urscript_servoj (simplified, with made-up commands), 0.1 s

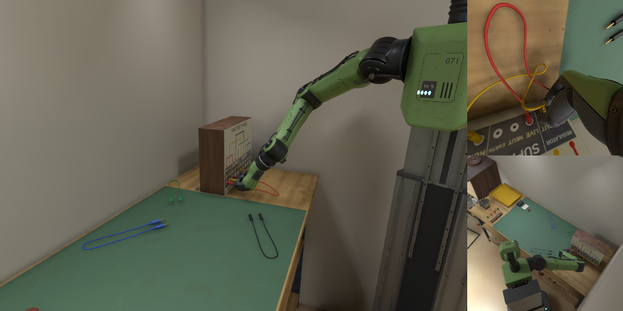R joints -44 65 104 -53 -25, 265 -589 52, 10 -94 -31, 50 32 -80, 10, tips 15 30 124, 15 66 125, 6 44 76, -10 40 66. Torso joints 770. Base. Camera 918 271 478, -57 -77 -28, -81 59 1
servoj([-0.7656, 1.1295, 1.8195, -0.9192, -0.4446])
rq_move(228)
set_thumb([0.015, 0.030, 0.124])
set_index([0.015, 0.066, 0.125])
set_middle([0.006, 0.044, 0.076])
set_ring([-0.010, 0.040, 0.066])
set_torso([0.770])
set_base([0.000, 0.000, 0.0000])

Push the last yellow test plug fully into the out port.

servoj([-0.7593, 1.1150, 1.8310, -0.9437, -0.4706])
rq_move(229)
set_index([0.015, 0.065, 0.125])
set_middle([0.006, 0.044, 0.075])
set_base([0.000, 0.000, 0.0001])
